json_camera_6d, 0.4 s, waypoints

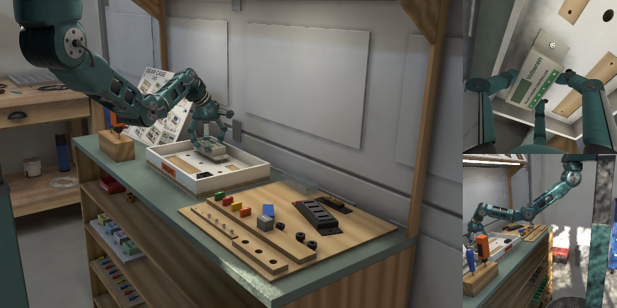R -83 -29 1591, 1 95 32, -84 18 -51, 64, tips 0 -49 152, 31 18 151, -31 18 151. Base. Camera 1389, -1 -95 -32
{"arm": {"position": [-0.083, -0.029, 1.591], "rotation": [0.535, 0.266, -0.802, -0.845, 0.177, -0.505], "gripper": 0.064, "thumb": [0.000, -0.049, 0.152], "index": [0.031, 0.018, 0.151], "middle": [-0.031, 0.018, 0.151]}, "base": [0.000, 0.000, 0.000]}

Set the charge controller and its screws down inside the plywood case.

{"arm": {"position": [-0.083, -0.014, 1.597], "rotation": [0.527, 0.271, -0.805, -0.850, 0.178, -0.496], "gripper": 0.048, "thumb": [0.000, -0.026, 0.148], "index": [0.026, 0.005, 0.148], "middle": [-0.029, 0.006, 0.149]}, "base": [0.000, 0.000, 0.001]}
